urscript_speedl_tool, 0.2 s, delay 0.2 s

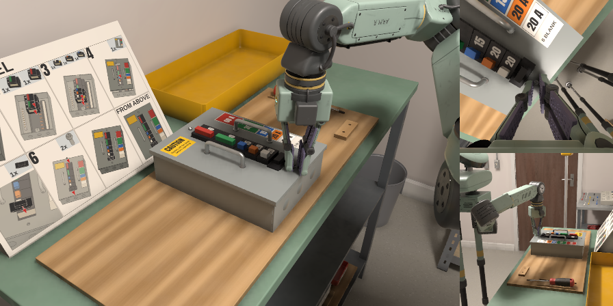R 118 443 626, 0 100 0, 100 0 0, 11. Base. Camera 548, 0 56 83, 100 0 0

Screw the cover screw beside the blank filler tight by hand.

speedl(in_tool([0.001, 0.012, 0.000, 0.01, -0.01, -2.04]), a=5)
rq_move(229)
set_base([0.000, 0.000, 0.00])
